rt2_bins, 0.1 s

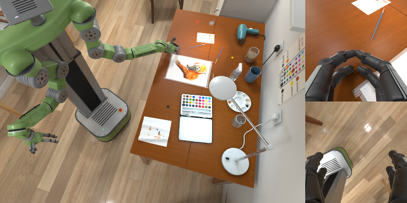R 190 -457 139, 10 -4 -99, -42 -91 -1, 126, tips 18 -74 147, 18 74 147, -18 74 147, -18 -74 147. L 352 729 29, 15 72 -68, 98 -20 0, 0, tips 18 4 147, 18 -8 147, -18 -12 146, -18 9 146. Base. Camera 911 -217 1352, -28 30 -91, 78 63 -3

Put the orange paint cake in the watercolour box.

0 128 128 128 128 128 128 0 128 128 128 128 128 128 128 128 128 128 128 128 128 128 129 128 128 128 255 128 128 128 128 128 128 128 128 128 128 128 128 128 128 128
